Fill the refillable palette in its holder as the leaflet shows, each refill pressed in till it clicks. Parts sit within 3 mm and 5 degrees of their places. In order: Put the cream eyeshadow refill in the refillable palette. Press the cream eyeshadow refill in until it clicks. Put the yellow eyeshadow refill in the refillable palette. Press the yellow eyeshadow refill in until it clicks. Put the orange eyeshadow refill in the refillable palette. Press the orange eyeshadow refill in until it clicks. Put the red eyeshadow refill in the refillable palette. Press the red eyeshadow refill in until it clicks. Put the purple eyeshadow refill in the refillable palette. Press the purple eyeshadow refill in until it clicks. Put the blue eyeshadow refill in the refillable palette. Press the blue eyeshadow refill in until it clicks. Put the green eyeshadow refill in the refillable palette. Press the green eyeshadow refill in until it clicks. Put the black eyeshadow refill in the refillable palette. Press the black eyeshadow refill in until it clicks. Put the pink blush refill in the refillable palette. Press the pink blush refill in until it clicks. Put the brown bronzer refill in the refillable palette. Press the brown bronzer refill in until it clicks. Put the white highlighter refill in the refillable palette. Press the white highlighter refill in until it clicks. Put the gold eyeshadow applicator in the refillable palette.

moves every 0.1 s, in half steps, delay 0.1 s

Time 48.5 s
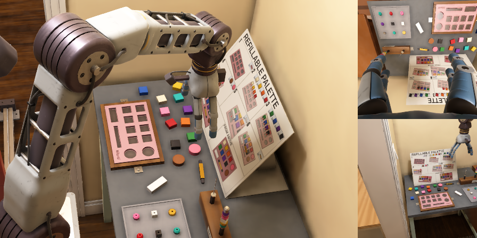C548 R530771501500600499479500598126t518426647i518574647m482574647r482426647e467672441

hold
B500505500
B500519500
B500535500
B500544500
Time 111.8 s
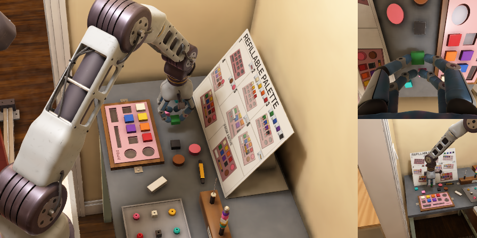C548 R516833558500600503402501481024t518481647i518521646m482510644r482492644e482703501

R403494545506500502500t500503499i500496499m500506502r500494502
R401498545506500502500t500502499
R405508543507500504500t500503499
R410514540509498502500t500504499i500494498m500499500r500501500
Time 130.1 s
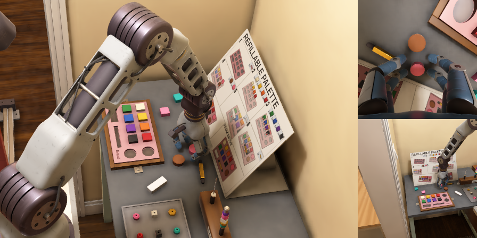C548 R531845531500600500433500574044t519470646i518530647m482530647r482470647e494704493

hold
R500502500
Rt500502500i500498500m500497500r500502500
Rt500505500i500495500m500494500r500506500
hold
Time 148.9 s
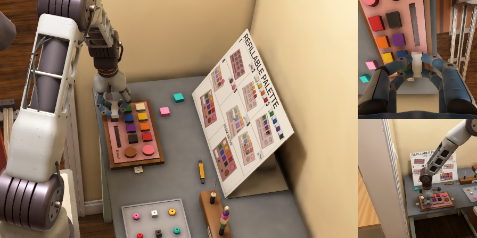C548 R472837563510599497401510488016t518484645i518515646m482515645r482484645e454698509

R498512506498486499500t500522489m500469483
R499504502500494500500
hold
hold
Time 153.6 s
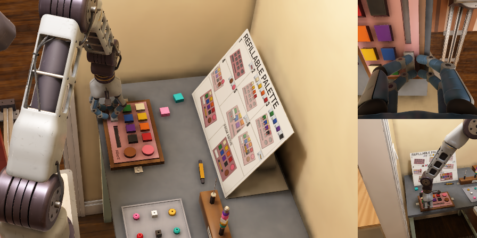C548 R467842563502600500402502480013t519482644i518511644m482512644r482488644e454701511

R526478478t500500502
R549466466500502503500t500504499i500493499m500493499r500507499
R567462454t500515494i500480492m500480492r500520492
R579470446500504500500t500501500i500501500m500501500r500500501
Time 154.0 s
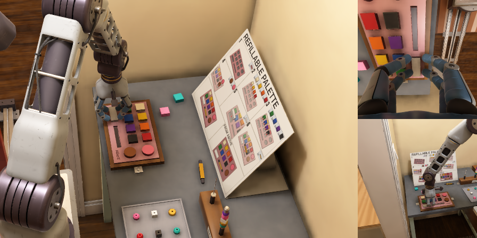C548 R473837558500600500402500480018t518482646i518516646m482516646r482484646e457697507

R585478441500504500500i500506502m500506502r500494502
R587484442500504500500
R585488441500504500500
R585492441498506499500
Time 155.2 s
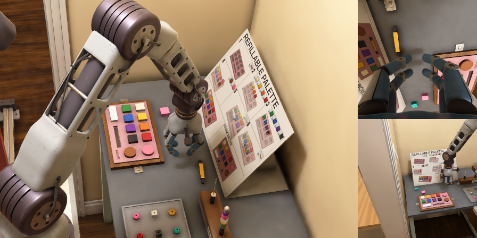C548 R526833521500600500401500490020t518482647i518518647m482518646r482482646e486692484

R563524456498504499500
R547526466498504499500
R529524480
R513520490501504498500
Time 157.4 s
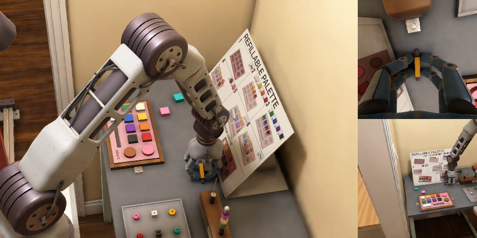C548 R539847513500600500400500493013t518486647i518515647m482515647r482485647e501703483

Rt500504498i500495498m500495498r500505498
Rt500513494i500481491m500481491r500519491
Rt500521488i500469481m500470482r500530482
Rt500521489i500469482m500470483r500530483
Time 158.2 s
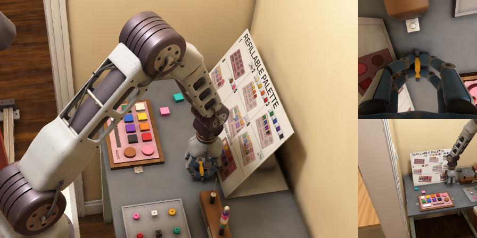C548 R539844513500600500400500493006t518489645i518511645m482511645r482489645e500701483

R439448527497498500500r500533480
R420454537496496499500
R405466543494496501500
R402476546494494501500
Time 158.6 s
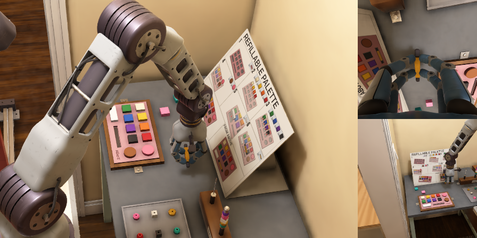C548 R525834519501600498400501491006t518490645i518511645m482511645r482489645e489694483

R401486545494494501500
R399492546493494499500
R399498546493494499500i500465478r500534479
R399504546494494501500
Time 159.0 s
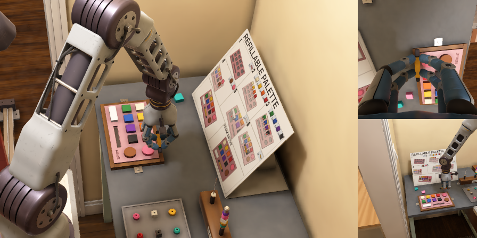C548 R505832528502600493401501487006t518490645i518511645m482511645r482489645e476690489

R401508545494494501500
R405514543494494501500
R416520539494496501500
R435526532496496502500
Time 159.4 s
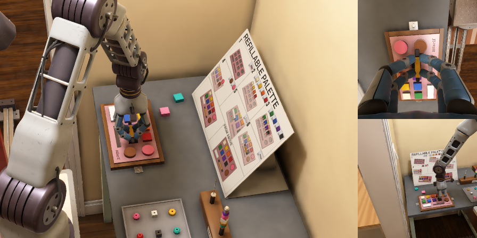C548 R485834537503599489402501483005t518490645i518511645m482511645r482489645e465691497

R457526521496496502500
R475522511496496502500
R489516504
R497506503500498500500
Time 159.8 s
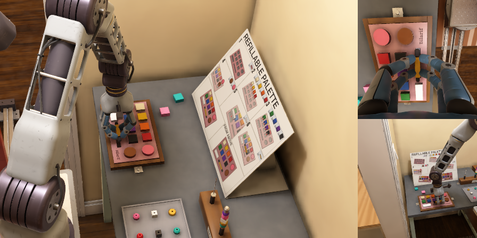C548 R477839540503599485402500480005t518490645i518511645m482511645r482489645e460695503

hold
R500500500
hold
R501504498
R503508500500502500500
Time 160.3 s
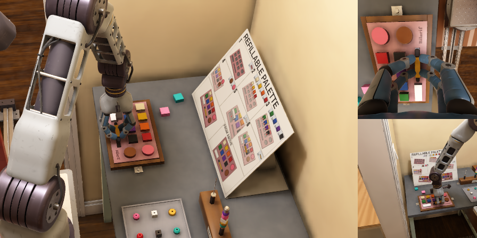C548 R476839541503599486402500479005t518490645i518511645m482511645r482489645e460695504

R503512500
R501514498500502500500
R500512500
R500508500
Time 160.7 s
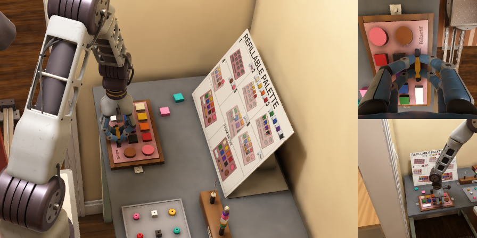C548 R477842540503599486402500481005t518490645i518511645m482511645r482489645e460697505

R497506500
R493506499
R492504501
R497504503502500501500
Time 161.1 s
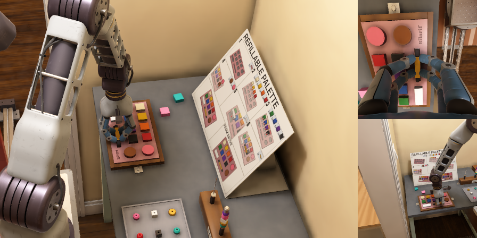C548 R476842540503599486402500481005t518490645i518511645m482511645r482489645e460697506

R502504504504500501500
R502504501507500501500
R503502500507500501500
hold
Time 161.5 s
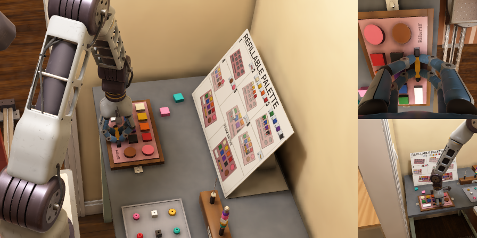C548 R476843541502599490402500481005t518490645i518511645m482511645r482489645e461697506

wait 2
Rt500513494i500481491m500481491r500518491
Rt500501500i500499500m500499500r500501500
Rt500499500i500501500m500501500r500499500
hold
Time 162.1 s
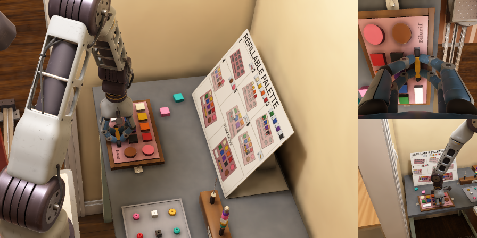C548 R476843541502600491402500481007t518489646i518512646m482512645r482489645e461697505

Rt500500499
Rt500500499i500500499m500501500r500499500
Rt500498500i500502500m500502500r500498500
Rt500498500m500503500r500497500
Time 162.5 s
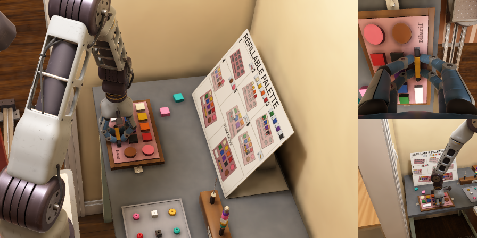C548 R476843541502600491402500481011t518487645i518513645m482513645r482487645e461697505

Ri500502500
Ri500501500
hold
Rr500498500
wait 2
R498486499502500501500r500500501
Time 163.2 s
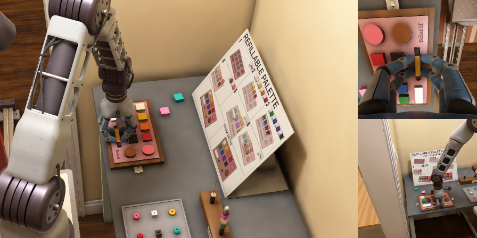C548 R476843541502600491402500481014t518485646i518515646m482515645r482485645e461697505

R498468499504500501500t500499500i500502500m500504501r500499501
R501442498506500502500t500494500i500507500m500507501r500494501
R501428498506500502500t500489501i500511501m500510501r500490501
R501424498507500501500t500487501i500513501m500512501r500487501
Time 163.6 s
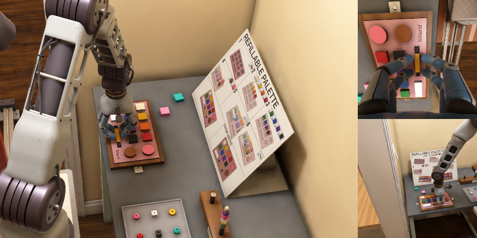C548 R476837541501600493402500481018t518483646i518517646m482518646r482483646e460692501

R500436500507500501500t500488501i500512501m500512501r500488501
R500454500507500501500r500491500
R500472500506500502500i500505500
Rt500498500
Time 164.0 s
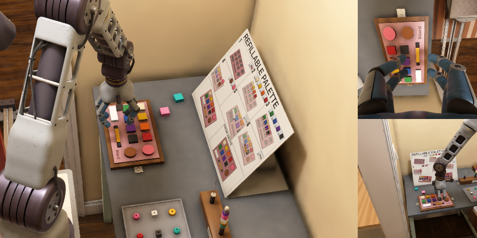C548 R476824541501600499402500481046t518469647i518531647m482531647r482469647e457684490

R500496500
hold
hold
hold
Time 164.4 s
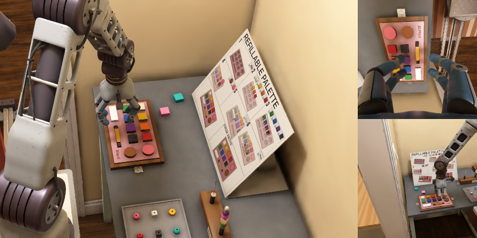C548 R476822541500600500402500481050t518467647i518533647m482533647r482467647e457683489

hold
hold
hold
hold
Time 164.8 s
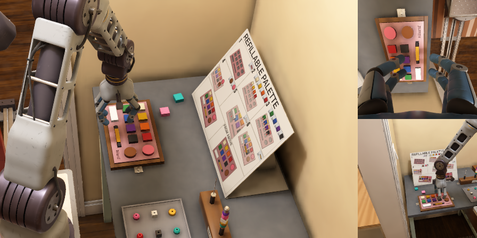C548 R476822541500600500402500481050t518467647i518533647m482533647r482467647e457683489

hold
hold
hold
hold
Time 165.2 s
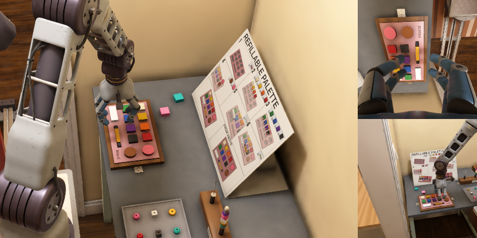C548 R476822541500600500402500481050t518467647i518533647m482533647r482467647e457683489

done
